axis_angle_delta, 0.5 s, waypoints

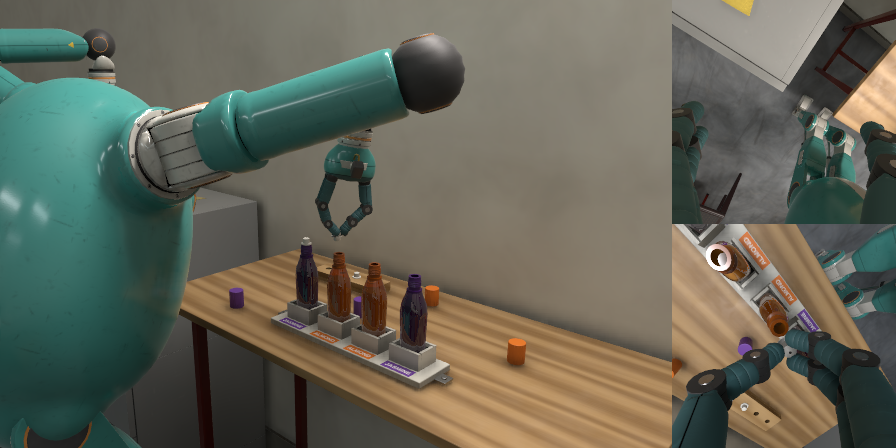R 361 -227 210, -13 9 -99, -81 57 16, 0, tips 0 -8 144, 12 9 146, -12 9 146. L 258 429 296, -1 0 -100, 49 -87 0, 126, tips 0 75 145, 12 -74 147, -12 -74 147. Base. Camera -402 -961 501, 69 67 -26, 70 -72 0

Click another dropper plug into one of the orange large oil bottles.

right position: 0.0 -0.6 -1.9; rotation: 0.98 0.20 -0.02 0.7; gripper: 0.0; thumb: 0.0 0.0 0.1; index: 0.0 -0.1 0.0; middle: 0.0 -0.2 -0.1
left position: 0.0 0.0 0.0
base: 0.0 0.0 0.0
